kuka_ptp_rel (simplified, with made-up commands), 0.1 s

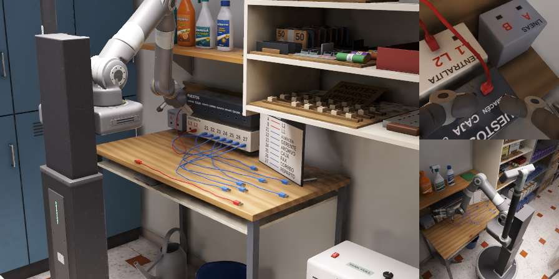R joints -10 46 19 120 17 -52 -50, 665 325 986, 76 42 -49, -6 80 59, 22, tips 0 -24 158, 30 123 158, 0 22 160, -30 124 157. Torso joints 850. Camera -932 -1673 1544, 63 72 -27, 75 -66 0

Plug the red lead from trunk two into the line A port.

PTP_REL {A1 -4.78, A2 -1.20, A3 -3.82, A4 -1.63, A5 4.56, A6 5.19, A7 -7.32}
GRIP(22.4)
